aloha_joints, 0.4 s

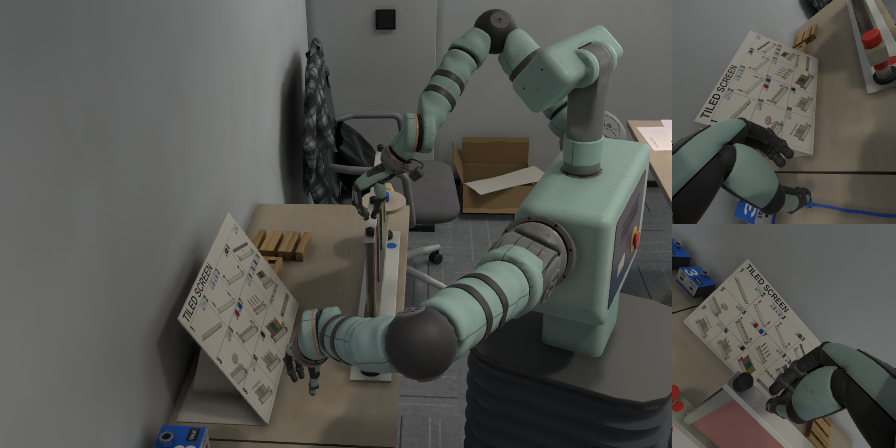R joints 126 46 -111 119 86 -52 100, 424 -6 347, 0 0 -100, 91 41 0, 2, tips 12 32 105, 18 47 106, 3 47 106. L joints 15 103 -39 125 80 -29 26, 365 363 203, 0 0 -100, -90 44 0, 34, tips 13 -16 105, 20 -63 105, 5 -63 105. Torso joints 344. Base. Camera -264 1268 1146, 45 -74 -49, -87 -50 -4
[0.265, 1.797, -0.681, 2.188, 1.398, -0.504, 0.460, 0.43, 0.013, -0.016, 0.105, 0.020, -0.063, 0.105, 0.005, -0.063, 0.105, 2.202, 0.798, -1.933, 2.079, 1.496, -0.902, 1.753, 0.02, 0.012, 0.032, 0.105, 0.018, 0.047, 0.106, 0.003, 0.047, 0.106, 0.344, 0.000, 0.000, 0.000]

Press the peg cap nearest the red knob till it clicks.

[0.267, 1.795, -0.681, 2.188, 1.397, -0.506, 0.463, 0.43, 0.013, -0.016, 0.105, 0.020, -0.064, 0.106, 0.005, -0.063, 0.105, 2.204, 0.700, -1.909, 2.067, 1.474, -0.935, 1.869, 0.02, 0.012, 0.032, 0.105, 0.018, 0.047, 0.106, 0.003, 0.046, 0.106, 0.344, 0.000, 0.000, 0.000]
